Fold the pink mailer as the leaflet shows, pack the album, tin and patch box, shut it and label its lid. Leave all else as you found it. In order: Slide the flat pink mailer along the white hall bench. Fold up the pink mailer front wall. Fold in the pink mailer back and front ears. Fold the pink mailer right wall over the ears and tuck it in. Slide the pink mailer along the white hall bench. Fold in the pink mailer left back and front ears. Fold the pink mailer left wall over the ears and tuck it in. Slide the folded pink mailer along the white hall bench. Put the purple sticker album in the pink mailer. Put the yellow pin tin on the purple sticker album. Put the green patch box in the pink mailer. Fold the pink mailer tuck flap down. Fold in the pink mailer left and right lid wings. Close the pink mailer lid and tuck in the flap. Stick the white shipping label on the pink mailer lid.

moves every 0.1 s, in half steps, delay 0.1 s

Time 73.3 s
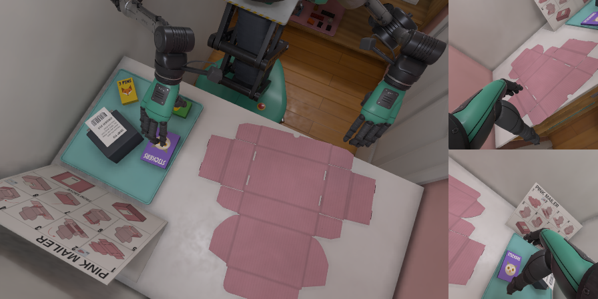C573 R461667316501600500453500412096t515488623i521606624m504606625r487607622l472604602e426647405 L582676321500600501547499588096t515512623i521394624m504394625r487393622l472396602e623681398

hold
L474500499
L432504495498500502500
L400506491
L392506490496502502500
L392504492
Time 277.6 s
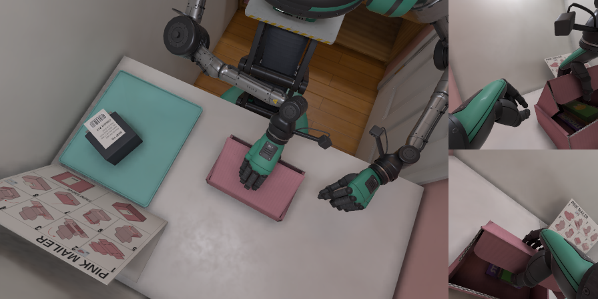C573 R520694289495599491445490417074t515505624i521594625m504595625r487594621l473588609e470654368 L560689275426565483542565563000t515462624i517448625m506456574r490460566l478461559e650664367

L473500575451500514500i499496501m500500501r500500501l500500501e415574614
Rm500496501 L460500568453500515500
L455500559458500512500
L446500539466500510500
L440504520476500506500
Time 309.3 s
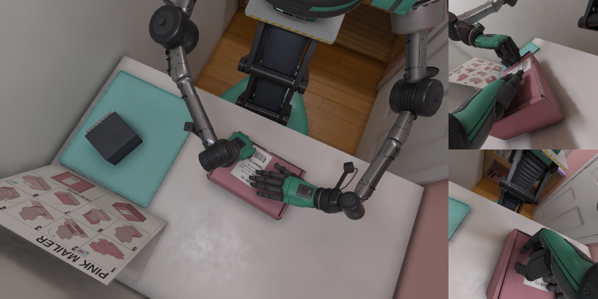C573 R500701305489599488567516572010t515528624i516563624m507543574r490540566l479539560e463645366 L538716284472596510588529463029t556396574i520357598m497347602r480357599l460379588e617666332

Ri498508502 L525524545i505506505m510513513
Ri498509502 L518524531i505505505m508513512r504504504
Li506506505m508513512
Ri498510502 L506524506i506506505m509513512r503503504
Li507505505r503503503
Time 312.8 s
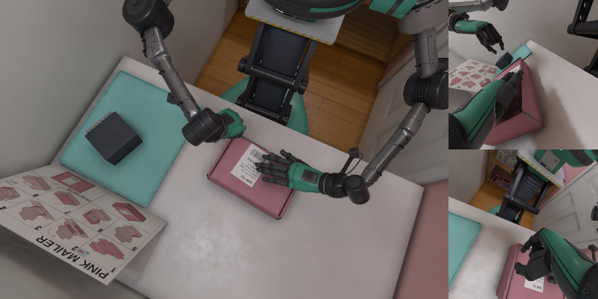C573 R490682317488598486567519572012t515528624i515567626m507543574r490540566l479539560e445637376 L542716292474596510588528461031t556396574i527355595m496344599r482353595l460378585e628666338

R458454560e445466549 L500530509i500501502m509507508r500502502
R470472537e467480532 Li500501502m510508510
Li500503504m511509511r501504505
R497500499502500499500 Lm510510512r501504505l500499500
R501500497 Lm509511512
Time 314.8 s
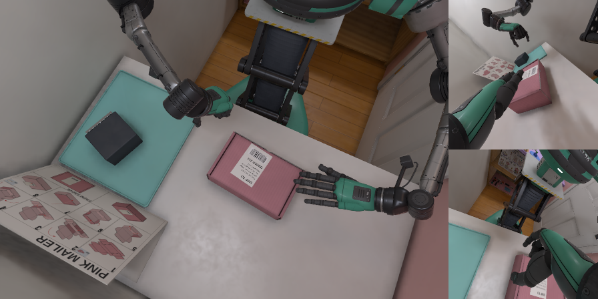C573 R484675325488598487567518572041t515508624i515586625m507543574r490540566l479539560e437633383 L564697278467594509591534475030t556396574i527356596m505347602r482355597l460377585e639656338

hold
hold
hold
hold
hold
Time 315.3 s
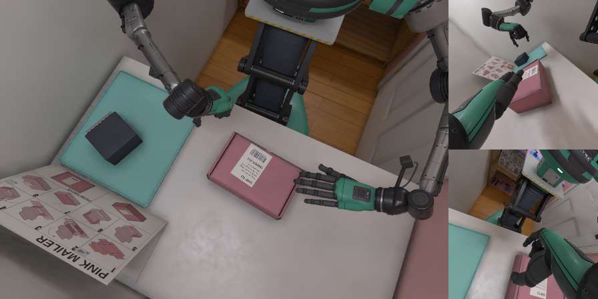C573 R484675325488598487567518572041t515508624i515586625m507543574r490540566l479539560e437633383 L564697278467594509591534475029t556396574i527357597m505347602r482355597l460377585e639656338

hold
hold
hold
hold
hold
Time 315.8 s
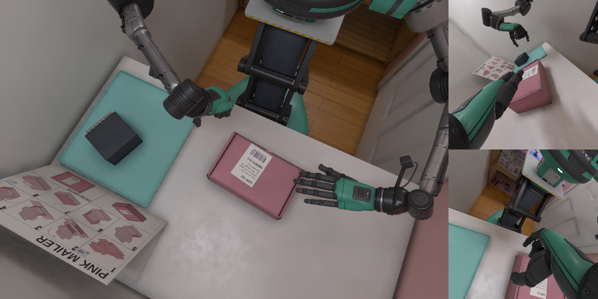C573 R484675325488598487567518572041t515508624i515586625m507543574r490540566l479539560e437633383 L564697278467594509591534475029t556396574i527357597m505347602r482355597l460377585e639656338

done
